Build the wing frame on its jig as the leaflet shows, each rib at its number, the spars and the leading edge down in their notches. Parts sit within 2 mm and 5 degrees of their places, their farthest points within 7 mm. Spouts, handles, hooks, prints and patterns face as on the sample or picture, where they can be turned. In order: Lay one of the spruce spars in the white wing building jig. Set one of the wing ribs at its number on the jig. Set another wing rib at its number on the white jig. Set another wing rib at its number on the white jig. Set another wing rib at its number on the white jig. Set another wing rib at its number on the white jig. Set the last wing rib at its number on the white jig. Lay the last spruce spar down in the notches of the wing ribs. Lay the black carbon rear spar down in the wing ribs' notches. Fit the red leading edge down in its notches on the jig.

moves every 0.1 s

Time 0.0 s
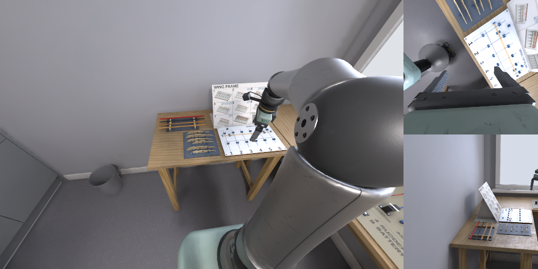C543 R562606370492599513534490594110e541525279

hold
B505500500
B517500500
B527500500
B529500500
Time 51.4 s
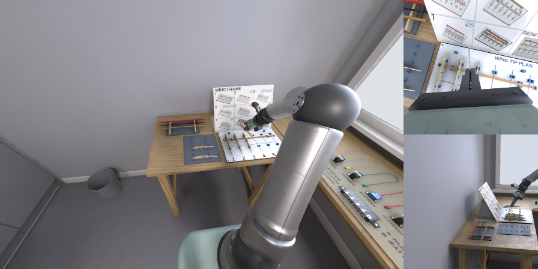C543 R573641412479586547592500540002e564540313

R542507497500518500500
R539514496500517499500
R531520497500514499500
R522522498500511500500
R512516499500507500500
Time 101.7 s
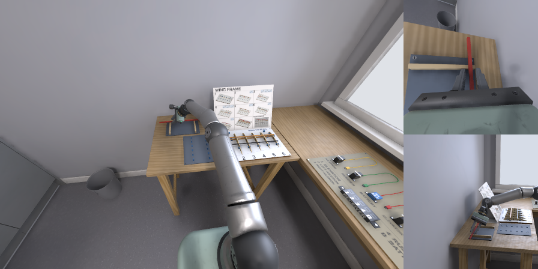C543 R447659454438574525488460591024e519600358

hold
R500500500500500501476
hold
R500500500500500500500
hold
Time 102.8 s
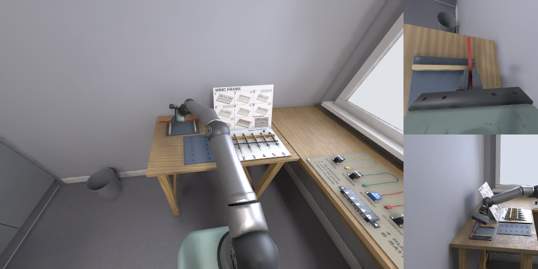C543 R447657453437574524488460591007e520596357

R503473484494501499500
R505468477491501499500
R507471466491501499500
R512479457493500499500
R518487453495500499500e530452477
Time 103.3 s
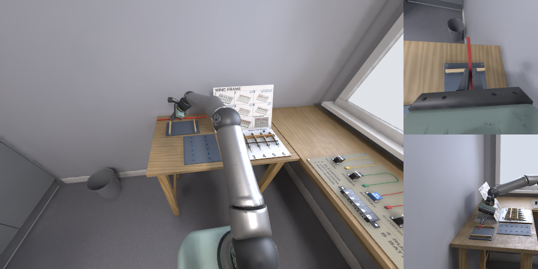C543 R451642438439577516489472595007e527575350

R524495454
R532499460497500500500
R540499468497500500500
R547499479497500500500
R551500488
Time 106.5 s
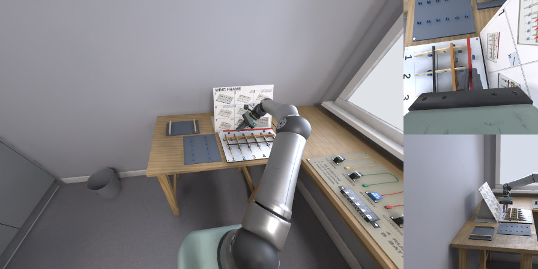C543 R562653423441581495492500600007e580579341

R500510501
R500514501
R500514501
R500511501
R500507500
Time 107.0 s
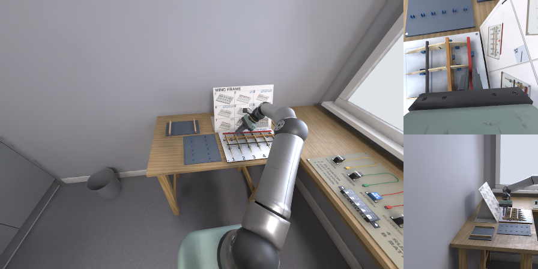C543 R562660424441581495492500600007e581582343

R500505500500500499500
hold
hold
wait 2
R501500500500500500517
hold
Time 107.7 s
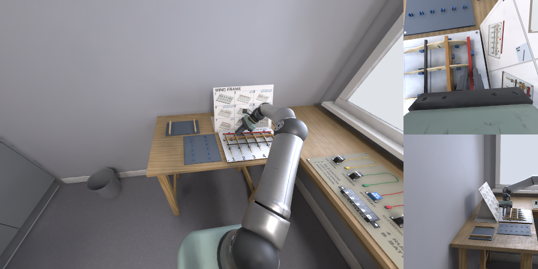C543 R562661424441581495492500600024e581583343

R500500500
hold
hold
hold
R500498500
R500494500
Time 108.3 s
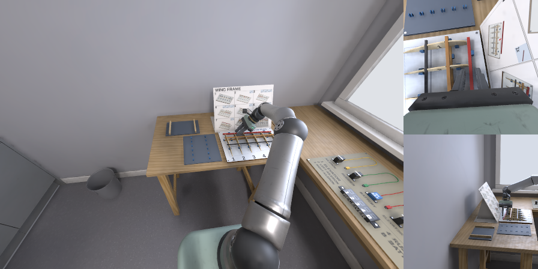C543 R562660424442581495492500600024e581583343

R500483500
R501472500500500500540
R504463498501500500540e501484491
R509458495500500499540e502483489
R520457491500499498540
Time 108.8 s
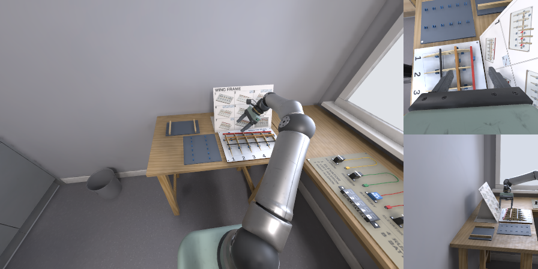C543 R565642422443582495492500600098e581575339

R528460488500499497526
R534464485500499497500
R537466484500499497500
R539467483500499496500
R538466483500498496500
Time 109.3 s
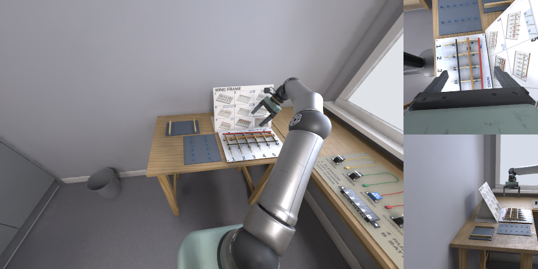C543 R585622414448586495490500599110e583569332

R537467483500498496500
R536469485500499497500
R531473486500499497500
R524480489500499497500
R514488494
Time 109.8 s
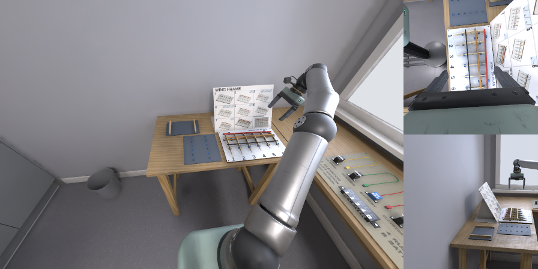C543 R602607407454588495488500599110e587570331

R507495497
hold
hold
hold
hold
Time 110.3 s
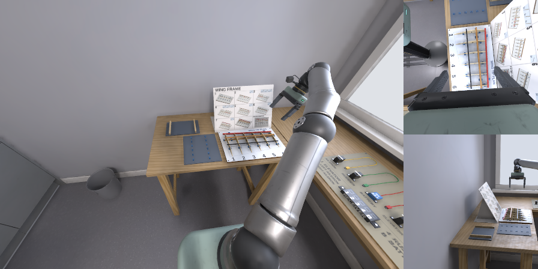C543 R603606406454588494488500599110e587571331

hold
hold
hold
hold
hold
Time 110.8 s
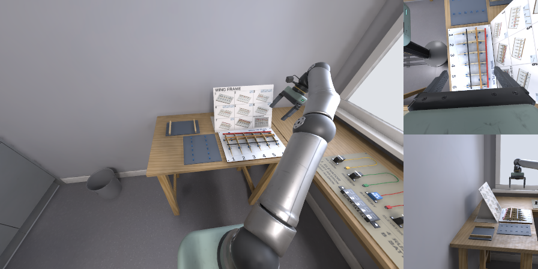C543 R603606406454588494488500599110e587571331

done
